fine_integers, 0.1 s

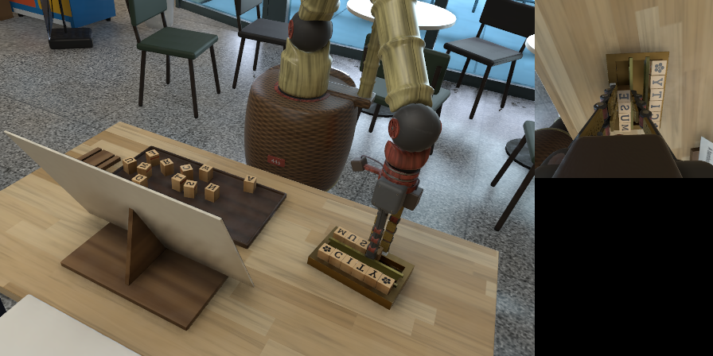R 577 384 53, 1 -1 -100, 98 -19 1, 25. Base. Camera 1265 405 668, -75 -30 -59, -42 90 7
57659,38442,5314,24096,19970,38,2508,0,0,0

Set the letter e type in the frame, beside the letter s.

57656,38390,5113,24094,19968,65,26,1,3,0
